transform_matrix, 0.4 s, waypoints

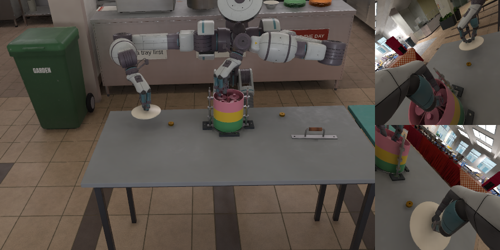R 641 -499 120, 5 2 -100, 87 50 5, 7, tips 21 39 153, 23 78 154, 9 55 79. L 624 -112 182, 4 -3 -100, -78 63 -5, 7, tips 22 -39 153, 23 -77 155, 9 -56 80. Camera 2251 -185 1001, -85 -6 -53, -4 100 -4
right matrix: -0.498 0.866 0.046 0.641 0.867 0.498 0.019 -0.499 -0.006 0.050 -0.999 0.120; gripper: 0.007; thumb: 0.021 0.039 0.153; index: 0.023 0.078 0.154; middle: 0.009 0.055 0.079
left matrix: -0.628 -0.777 0.041 0.624 -0.778 0.627 -0.031 -0.112 -0.001 -0.052 -0.999 0.182; gripper: 0.007; thumb: 0.022 -0.039 0.153; index: 0.023 -0.077 0.155; middle: 0.009 -0.056 0.080

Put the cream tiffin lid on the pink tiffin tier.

right matrix: -0.505 0.862 0.043 0.653 0.863 0.504 0.027 -0.419 0.002 0.051 -0.999 0.180; gripper: 0.000; thumb: 0.022 0.049 0.150; index: 0.025 0.068 0.152
left matrix: -0.628 -0.777 0.041 0.628 -0.778 0.627 -0.032 -0.091 -0.001 -0.052 -0.999 0.232; gripper: 0.015; thumb: 0.022 -0.033 0.153; index: 0.023 -0.083 0.155; middle: 0.009 -0.056 0.089
